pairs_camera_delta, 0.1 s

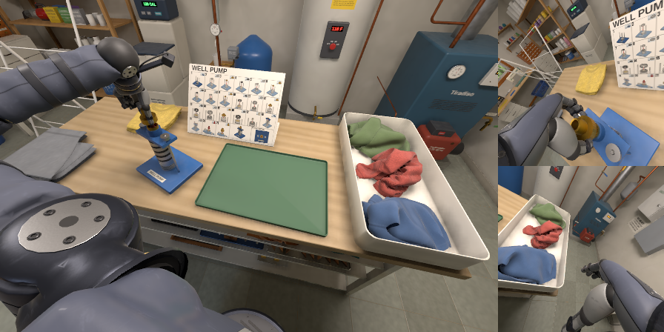R 536 135 302, 0 68 73, 59 -59 55, 96, tips 15 -12 123, 21 106 124, 4 106 125, -13 107 122, -28 104 102. L -312 -155 605, 0 68 73, 58 60 -56, 40, tips 15 -18 124, 24 -73 125, 7 -73 126, -11 -43 56, -22 -42 51. Base. Head 36 47. Camera 587, 0 -68 -73

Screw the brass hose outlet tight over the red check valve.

R: position x=+0 y=+0 z=+0 | L: position x=+0 y=+3 z=+3 grip=-15 thumb thumb_x=+1 thumb_y=-18 thumb_z=-4 index index_x=-1 index_y=+8 index_z=-2 middle middle_x=-1 middle_y=+9 middle_z=-3 ring ring_x=+0 ring_y=+0 ring_z=+0 little little_x=+1 little_y=+0 little_z=+0 | base forward=+0 left=+0 turn_left=+0.0 | head pan=-0.1 tilt=+0.0
